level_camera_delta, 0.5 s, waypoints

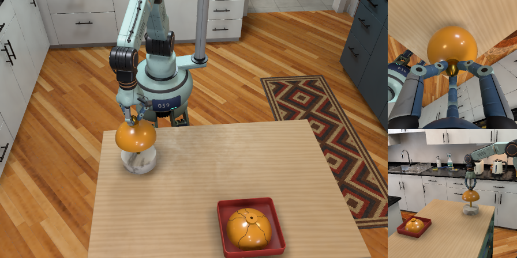R -212 878 951, 1 100 -1, -93 0 -37, 21, tips 0 -18 146, 16 10 146, -15 10 146. Base. Camera 1115, 1 70 72, 100 -1 0

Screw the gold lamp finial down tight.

R500498501500557500485t500514493i482490490m516485489 B500500500
